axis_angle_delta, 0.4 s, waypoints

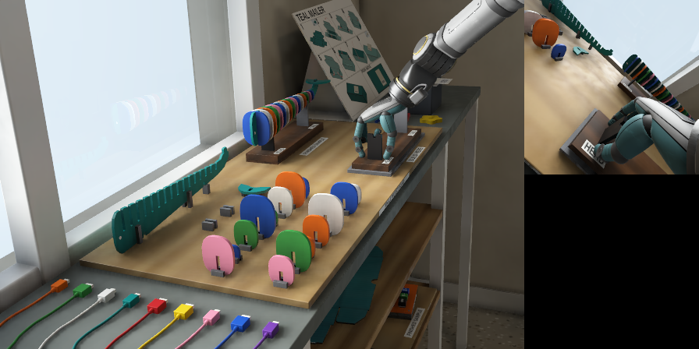R 493 -193 43, 0 9 -100, 100 0 0, 22, tips 13 15 104, 12 63 105, 5 36 59. Base. Camera 131 1017 457, 42 -84 -34, -90 -43 -6

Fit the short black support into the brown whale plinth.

position: -0.4 0.0 2.9; gripper: 2.7; thumb: 0.0 -0.3 0.0; index: 0.0 0.4 0.0; middle: 0.0 0.0 0.3
base: 0.0 0.0 0.0
